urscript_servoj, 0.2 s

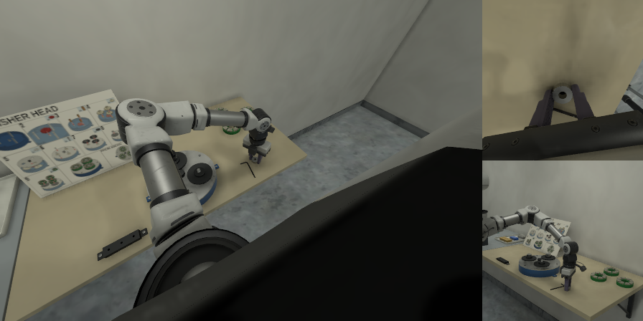R joints -10 103 109 105 82 69 -31, 616 -311 14, 0 0 -100, -88 -48 0, 32. Torso joints 618. Base. Camera 236 -35 602, 54 -29 -79, -47 -88 0
servoj([-0.1664, 1.7897, 1.9059, 1.8386, 1.4346, 1.1992, -0.5422])
rq_move(182)
set_torso([0.618])
set_base([0.000, 0.000, 0.0000])

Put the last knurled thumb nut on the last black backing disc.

rq_move(255)
set_base([0.000, 0.000, -0.0002])
